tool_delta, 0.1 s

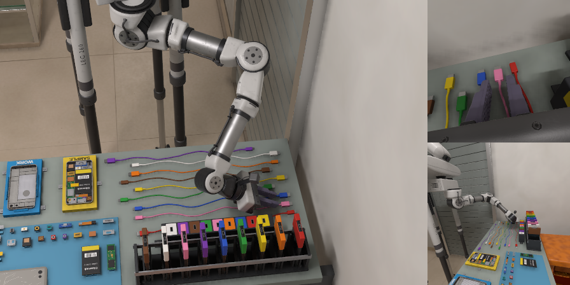R 211 1585 1107, 83 54 12, 14 1 -99, 23. Base. Camera 1624, 2 77 64, 100 -3 0

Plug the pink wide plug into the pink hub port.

R501500503500500500500 B500500500
